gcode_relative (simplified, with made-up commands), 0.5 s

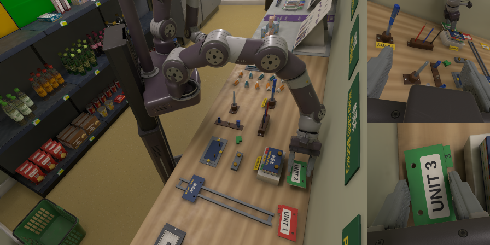R 389 -527 47, -34 -46 -82, -82 58 1, 53. L 299 65 258, 41 -87 -29, -81 -49 33, 94. Base. Camera -5 -882 813, 3 71 -71, 96 -22 -17

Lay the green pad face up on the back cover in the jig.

T1 G91 G1 X-59.4 Y49.0 Z63.4 A0.2 B0.0 C-1.0 S45.2
T2 G91 G1 X-0.3 Y0.2 Z0.1
